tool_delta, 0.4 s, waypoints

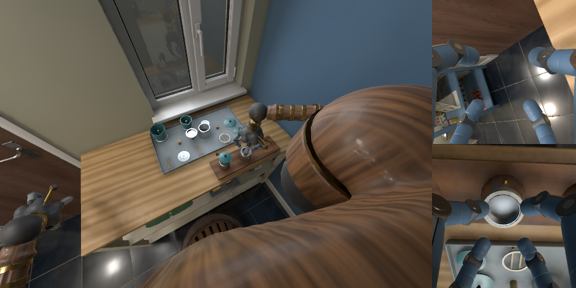R 185 733 464, 0 100 0, -96 0 27, 61, tips 0 -39 179, 42 0 179, 0 41 179, -41 0 179. L -760 705 115, -63 70 32, 67 29 68, 90, tips 0 55 179, 54 0 179, 0 -55 179, -54 0 179. Base. Head -29 57. Camera 859, 0 83 55, 100 0 0

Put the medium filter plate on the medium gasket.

R461563483500500509466t500516500i483500500m500483500r517500500 L500500501500500500501i500500500m500500500r500500500 B500500500
